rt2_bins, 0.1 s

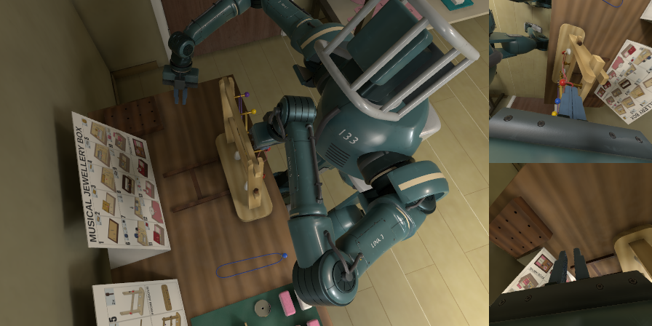R 459 -380 146, 24 19 -95, -93 32 -17, 14. L 292 -17 356, 17 -26 -95, 98 3 17, 0. Base. Camera 455 363 1097, -12 -42 -90, -95 31 -2

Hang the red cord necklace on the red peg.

0 128 128 128 128 128 128 223 129 128 128 128 128 128 255 128 128 128
